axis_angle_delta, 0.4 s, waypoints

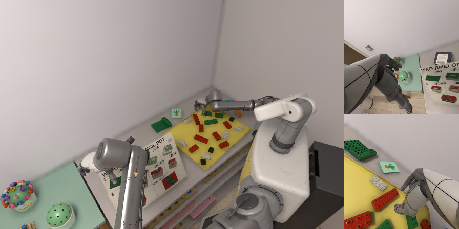R 499 -559 874, 1 0 -100, 90 -43 1, 28, tips 14 20 134, 16 81 135, 7 47 80, -11 43 72. L 606 295 1239, 0 0 -100, -100 0 0, 104, tips 9 10 133, 25 -112 135, 6 -113 135, -11 -113 131. Base. Camera 198 563 1913, 31 -67 -68, -91 -41 -1

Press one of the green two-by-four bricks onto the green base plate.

right position: -6.5 -4.4 0.1; rotation: 0.00 0.01 -1.00 25.2; gripper: 2.7; thumb: 0.0 -0.1 0.0; index: 0.0 0.0 0.0; middle: 0.0 0.0 0.0; ring: 0.0 0.0 0.0
left rotation: -0.55 0.82 0.13 0.1
base: 0.0 0.0 0.0
